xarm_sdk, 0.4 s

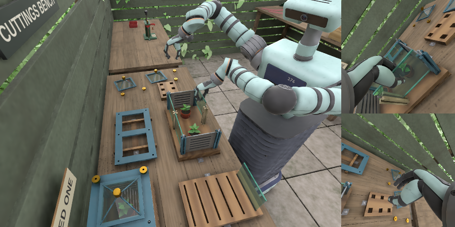R 476 -382 292, 0 0 -100, 71 -70 0, 29, tips 13 19 104, 20 60 105, 6 60 105. L 420 -185 139, 6 -1 -100, -95 32 -6, 0, tips 13 -32 104, 20 -46 105, 5 -45 105. Base. Camera 860 359 690, -32 -65 -69, -89 45 -1
right.set_servo_cartesian([476.3, -381.9, 291.5, 179.8, -0.2, 45.5])
right.set_gripper_position(302)
right.move_thumb(12.7, 18.8, 104.4)
right.move_index(19.7, 59.8, 105.4)
right.move_middle(5.6, 60.4, 105.3)
left.set_servo_cartesian([419.8, -185.1, 139.3, -176.7, 0.4, -108.4])
left.set_gripper_position(3)
left.move_thumb(12.9, -32.3, 104.3)
left.move_index(19.8, -45.7, 105.4)
left.move_middle(5.3, -44.8, 105.5)
base.move(0.0, 0.0, 0.0)

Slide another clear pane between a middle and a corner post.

right.set_servo_cartesian([476.1, -381.8, 291.6, 179.8, -0.2, 45.5])
right.move_thumb(12.9, 18.9, 104.5)
right.move_index(20.2, 59.6, 105.4)
right.move_middle(5.5, 60.0, 105.2)
left.set_servo_cartesian([419.0, -185.2, 108.4, -176.7, 0.3, -108.5])
left.set_gripper_position(0)
left.move_thumb(13.8, -39.3, 102.1)
left.move_index(19.2, -42.4, 104.3)
left.move_middle(4.8, -41.5, 104.1)
base.move(0.1, 0.0, 0.0)
